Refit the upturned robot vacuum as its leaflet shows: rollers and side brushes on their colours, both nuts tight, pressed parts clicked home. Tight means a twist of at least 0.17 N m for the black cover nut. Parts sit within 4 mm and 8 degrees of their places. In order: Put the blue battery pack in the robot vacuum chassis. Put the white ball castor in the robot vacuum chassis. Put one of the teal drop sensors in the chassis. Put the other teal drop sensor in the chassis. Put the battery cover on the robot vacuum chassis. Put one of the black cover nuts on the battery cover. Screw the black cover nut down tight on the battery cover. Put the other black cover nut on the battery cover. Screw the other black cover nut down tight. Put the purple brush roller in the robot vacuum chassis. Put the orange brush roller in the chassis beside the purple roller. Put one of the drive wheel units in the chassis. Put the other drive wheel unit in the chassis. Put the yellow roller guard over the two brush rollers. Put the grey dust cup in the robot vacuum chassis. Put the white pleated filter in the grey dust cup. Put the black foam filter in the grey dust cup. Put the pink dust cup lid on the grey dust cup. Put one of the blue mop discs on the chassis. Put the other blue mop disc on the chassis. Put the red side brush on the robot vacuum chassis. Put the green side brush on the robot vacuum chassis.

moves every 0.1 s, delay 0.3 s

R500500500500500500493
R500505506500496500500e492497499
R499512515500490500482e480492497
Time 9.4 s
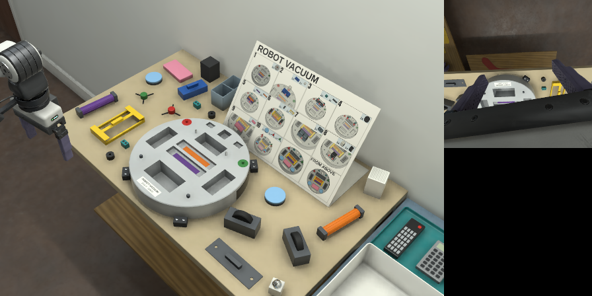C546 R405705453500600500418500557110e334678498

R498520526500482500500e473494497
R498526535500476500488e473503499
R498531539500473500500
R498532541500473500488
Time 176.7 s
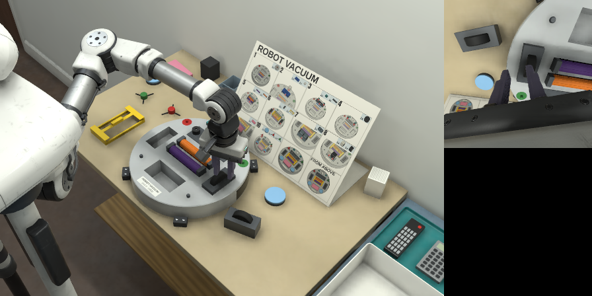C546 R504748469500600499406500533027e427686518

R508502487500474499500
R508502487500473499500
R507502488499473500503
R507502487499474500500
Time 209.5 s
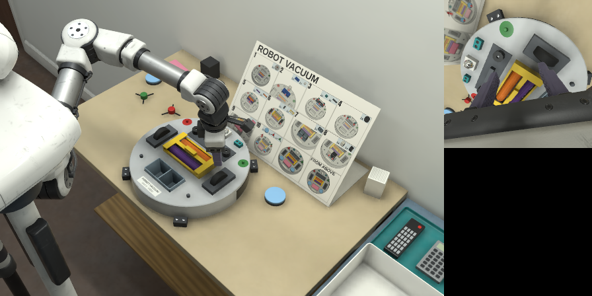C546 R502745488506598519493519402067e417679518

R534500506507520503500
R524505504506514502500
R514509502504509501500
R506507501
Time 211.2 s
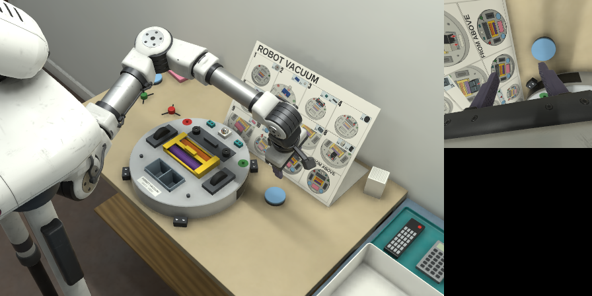C546 R546747477515595529437531429067e463679510

hold
hold
R500500500
hold
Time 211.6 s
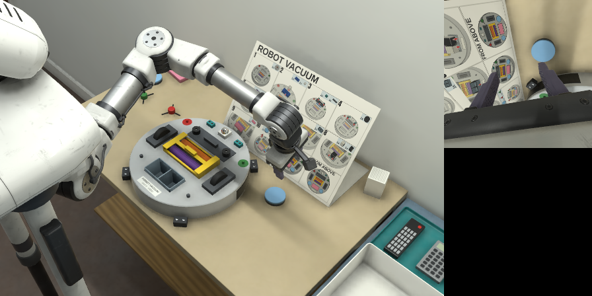C546 R546747477515595529437532429067e463679510

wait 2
R512500495503506501500
R526500489505513503500
R539499483508519504500
R546498480510524505500
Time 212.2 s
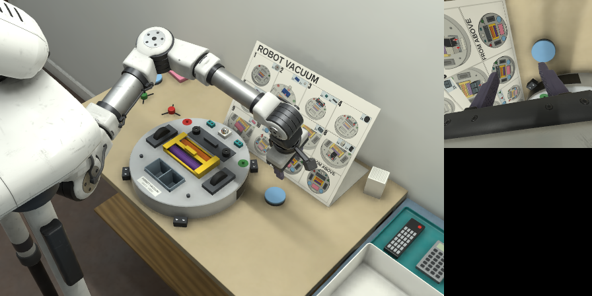C546 R547747477515594529436532430067e463679510

R550498478511526506500
R551499478512525506500
R550499481512525506500
R549499484512525507500
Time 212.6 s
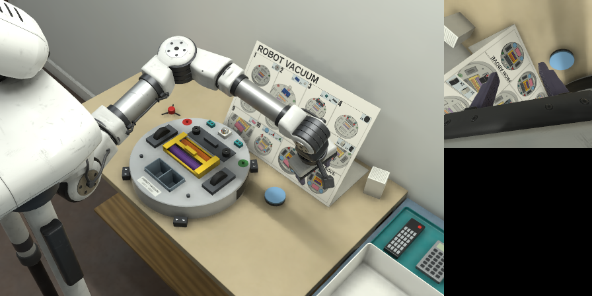C546 R564747469518592535416533457067e477679500

R547499491513525508500
R546500500513525508500
R543501513513524508500
R539502525514523509500
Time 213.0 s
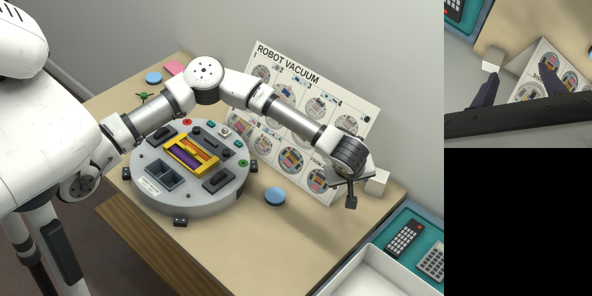C546 R585747462523587543404527496067e493682484

R533506532513521509500
R527509533511518508500
R518512524508512505500
R509514513504506502500
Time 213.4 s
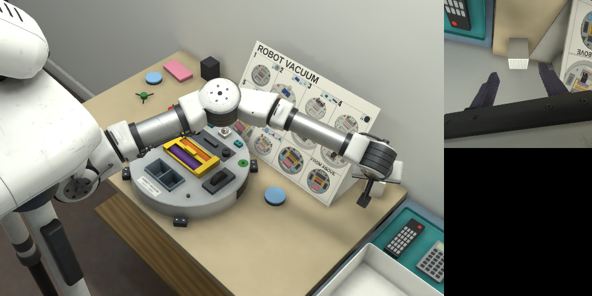C546 R603748469527582551406510533067e502687470

R503510505502502500500
R501503502
hold
hold
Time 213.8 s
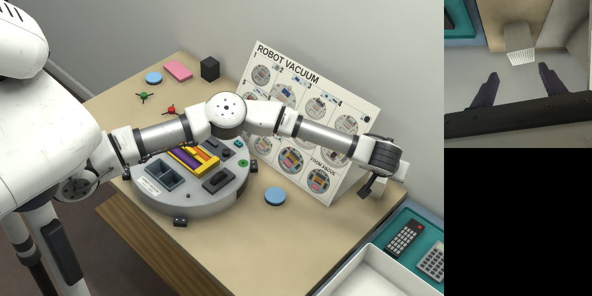C546 R609753478529579554412500548067e505693466

R497505504
R495510507
R495514507
R497515503
R499514501
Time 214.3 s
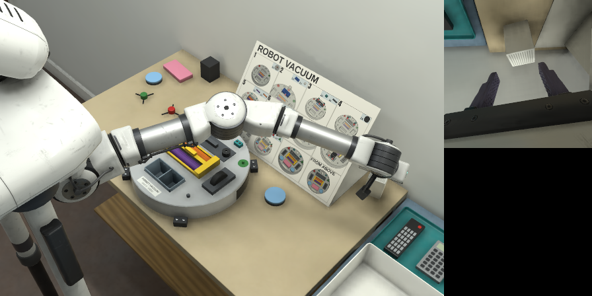C546 R609754478529579554412500548067e505693467

R500510501499500500468
R500505500
R500501500500500500500
R500500500
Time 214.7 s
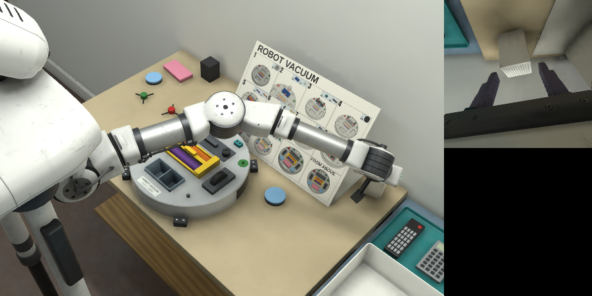C546 R607760480529579554412500548067e504695469

hold
hold
R500498500
R499487499
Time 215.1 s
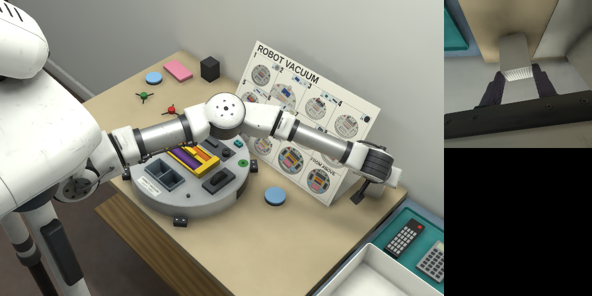C546 R607761480529579554412500548047e504696469

R496475497498498500500
R483472487493491498500
R470478475488484496500
R462484469485480495500
R459488467484478496500
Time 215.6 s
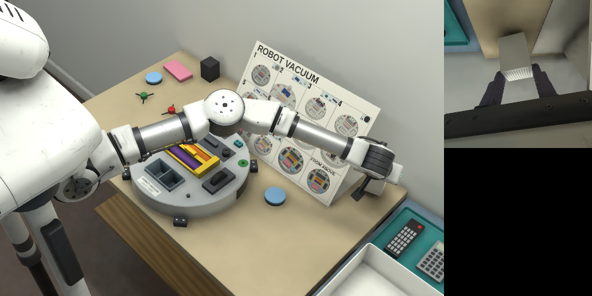C546 R607756480529579553412501547047e503693470

R458491467485477497500
R458491469485476498500
R457491474486475498500
R455491480486475499500
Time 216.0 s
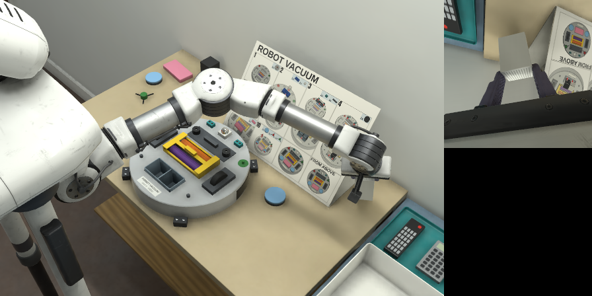C546 R592748467522587544403515520047e498684478

R454492487487475500500
R454491494488474501500
R453491501488474502500
R452492507489474503500
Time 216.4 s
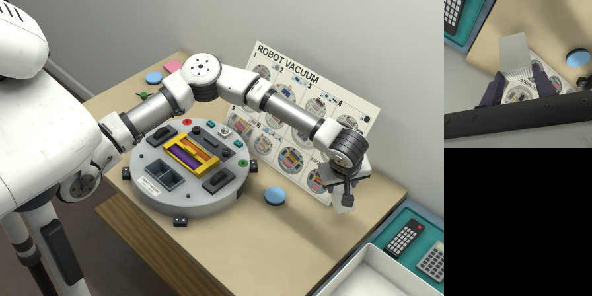C546 R574743456512594531404519481047e491680486

R451492512490474504500
R451491515490473505500
R450491517491473505500
R450491517492473506500e459500526
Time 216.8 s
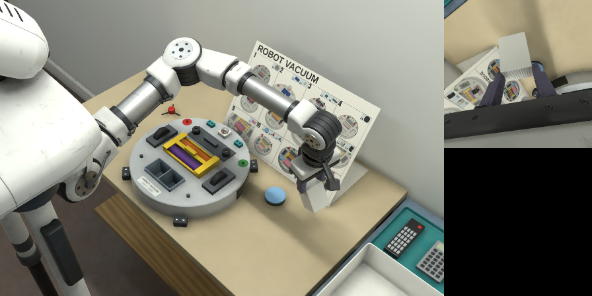C546 R554739455502598518418512444047e480677497

R450491517493474507500
R451491517493474509500
R451491518494473509500
R451491517495473510500
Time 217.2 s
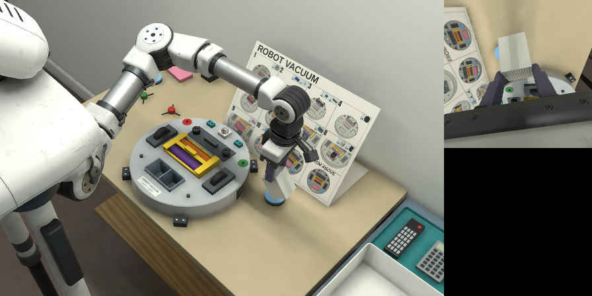C546 R532735462491600504446498416047e462676509

R450493517496474511500
R450496517496475512500
R451499518497475513500
R451501518498475514500
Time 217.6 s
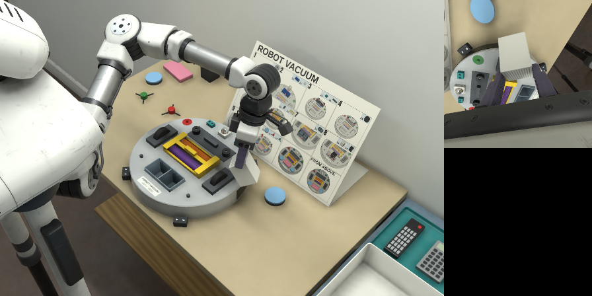C546 R511731469481598489483486402047e443674516

R451503517499475514500
R451504517499476515500
R451505518500477516500
R452508518500478516500
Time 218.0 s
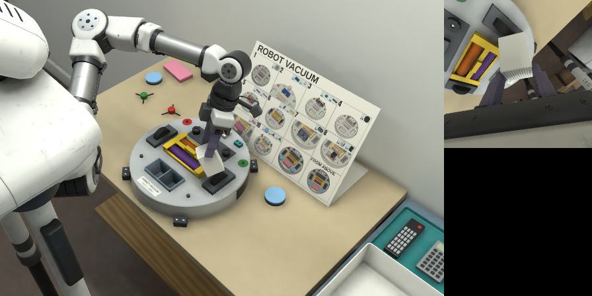C546 R490730476470592476523482404047e422672518

R457512515501480515500
R464516513501484513500
R478519508501491508500
R491518504501496504500
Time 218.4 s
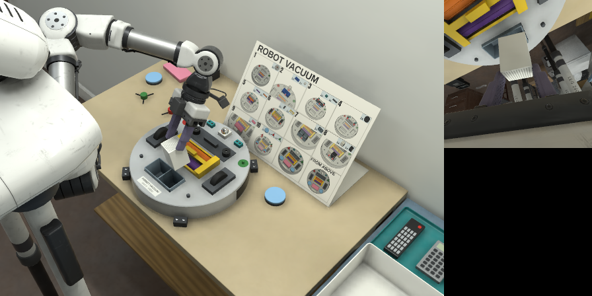C546 R469733483461584463557491418047e403670515

R498511501
R500503500500500500500
hold
hold
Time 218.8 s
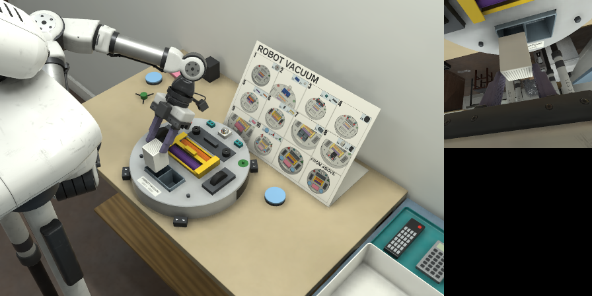C546 R458740486456579457570500429047e397671514

hold
R501502500
R502505499500499500500
R502506499
R501506500
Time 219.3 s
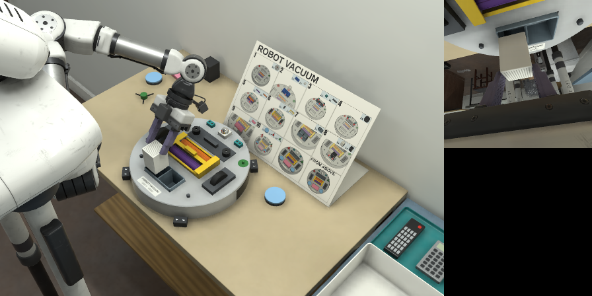C546 R458741486456579457570500429047e397671514

R500505500
R500505500
R500506500
R500506500
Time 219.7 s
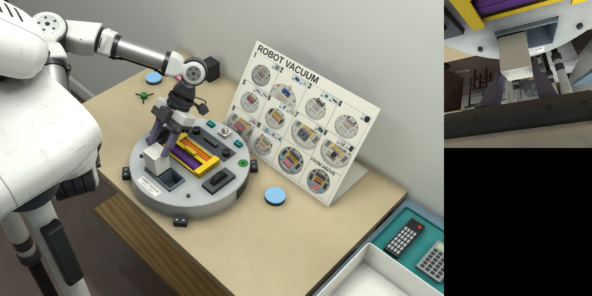C546 R459743486456579457571500429047e398672515

R500506500
R500505500
R500505500
R500506500
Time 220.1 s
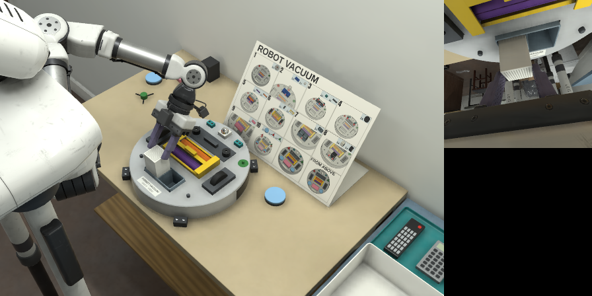C546 R459746486456579457571500429047e398674515

R500506500
R500506500
R500506500
R500506500
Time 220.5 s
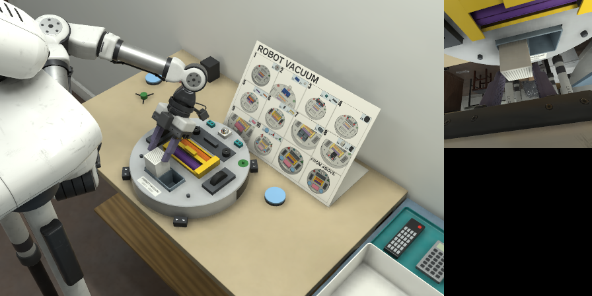C546 R459748486456579457571500429047e398675516

R500505500
R500505500
R500505500
R500506500
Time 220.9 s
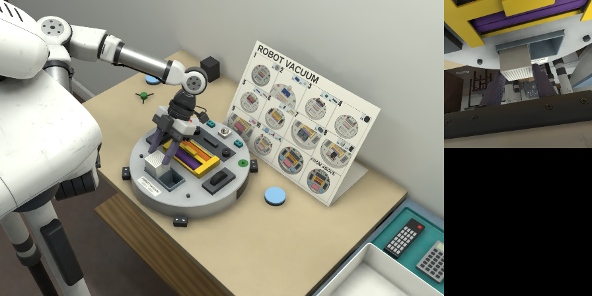C546 R459751486456579457571500429047e399676517

R500506501
R500506500
R500506500
R500506500
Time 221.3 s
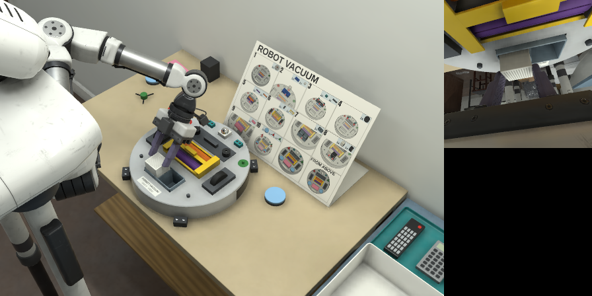C546 R459753486456579457571500429047e399678517

R500505500
R500505500
R500504500
hold
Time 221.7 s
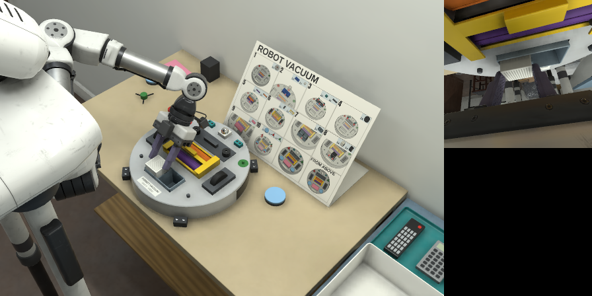C546 R459756486456579456571500429047e400679518

hold
hold
R500500500500500499510
R500500500500500499506
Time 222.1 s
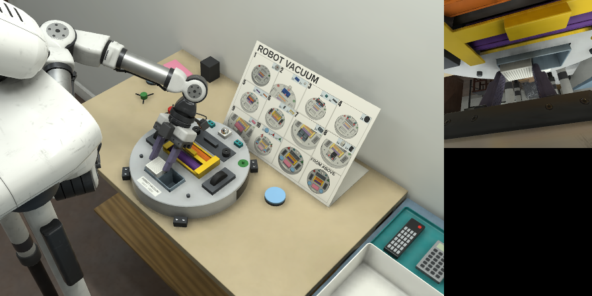C546 R459757486456579456571500429047e400680518

hold
hold
R500498500
R500487500
R503477501500502499507
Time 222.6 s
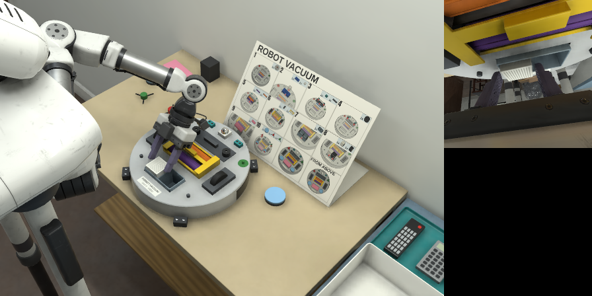C546 R459757486457579456571500429057e400680518

R513475502497509494500
R523478503494515489514
R529485504493519487500
R531491504493521486515
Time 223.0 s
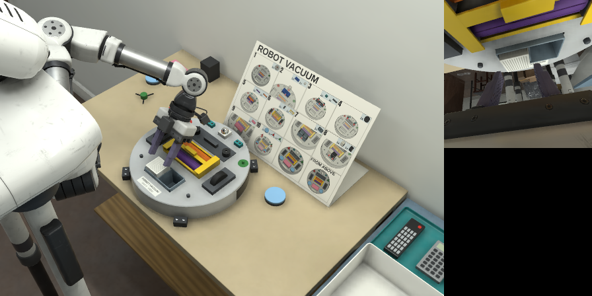C546 R460750486457580457569498427053e399677517

R531494504493522485500
R531496505494522486500
R532497505495523486500
R532498505495523486500
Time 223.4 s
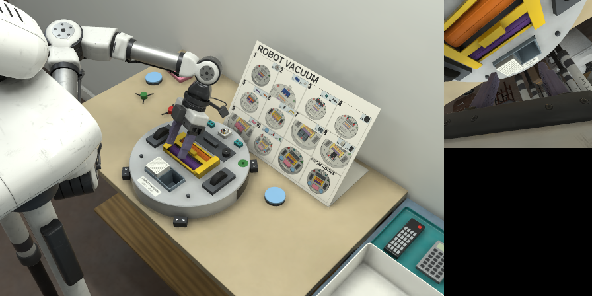C546 R472744488462584461542478412068e405680519

R531499504495523487500e523502502
R531501505495523487500e523496500
R532502505496523487500e524502500
R532502505496524487500
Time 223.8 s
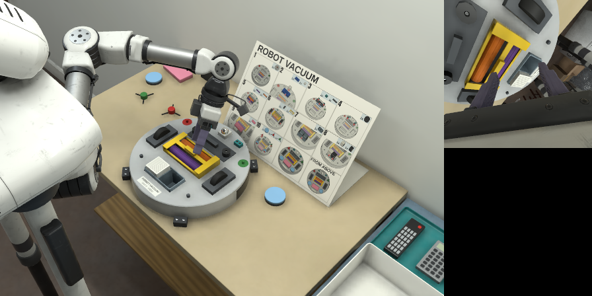C546 R486743491468588466505466406068e415687522

R531502505497524488500
R531503505497524488500
R532503504498524488500
R531503504498524489500
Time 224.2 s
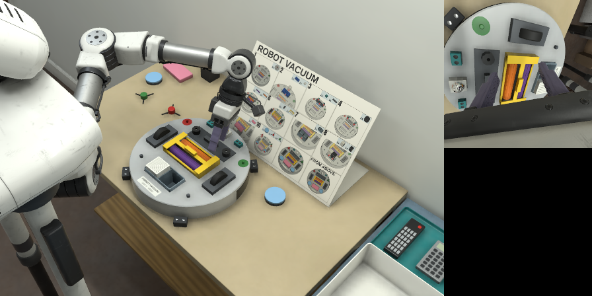C546 R500744493474592471465463414068e425688522

R528502504499522491500
R524502504499519492500
R518501503499515494500
R512501502500510496500
